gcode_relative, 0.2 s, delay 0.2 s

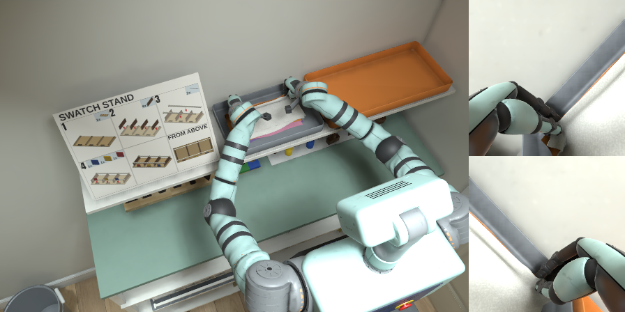R 651 -94 384, 26 0 -97, 97 0 26, 0, tips 11 36 102, 18 46 104, 4 46 104. L 650 103 384, 26 1 -97, -97 0 -26, 0, tips 15 -35 106, 20 -45 106, 3 -40 105. Base. Camera -152 345 1449, 51 -14 -85, -34 -94 -4

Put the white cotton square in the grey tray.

T1 G91 G1 X0.7 Y-0.7 Z-0.9
T2 G91 G1 X0.9 Y0.1 Z-0.7
